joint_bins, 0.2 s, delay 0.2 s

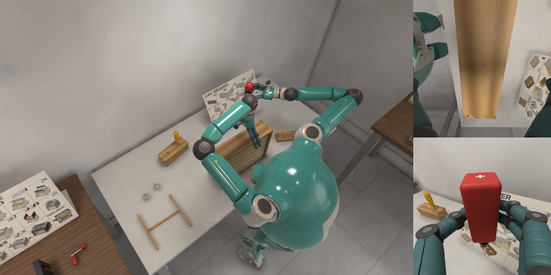R joints 118 132 -111 138 -156 12 -18, 469 -375 335, 93 26 -24, 27 -96 1, 35, tips 0 -26 144, 12 26 147, -12 26 146. L joints 124 24 -63 95 110 -100 -95, 326 -103 324, 0 1 -100, 96 -29 0, 126, tips 0 100 128, 12 -100 130, -12 -100 131. Torso joints 451. Base. Camera -38 657 1403, 38 -47 -80, -79 -61 -2

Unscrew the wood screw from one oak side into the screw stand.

116 129 144 130 151 136 121 41 128 128 128 128 128 128 128 128 128 130 129 128 127 130 128 139 255 128 124 132 128 134 132 128 133 131 127 128 128 128
